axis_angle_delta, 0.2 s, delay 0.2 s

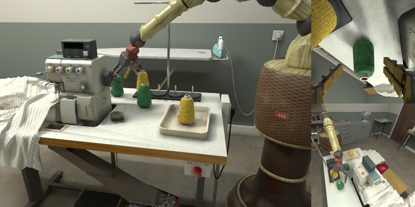R 487 -797 865, 9 -56 -83, 99 16 0, 107. Base. Camera 1246 295 1246, -64 -67 -38, -72 70 -1

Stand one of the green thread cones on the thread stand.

position: 0.3 -2.0 -2.8; rotation: -0.98 -0.13 0.16 0.9; gripper: 5.0
base: 0.0 0.0 0.0
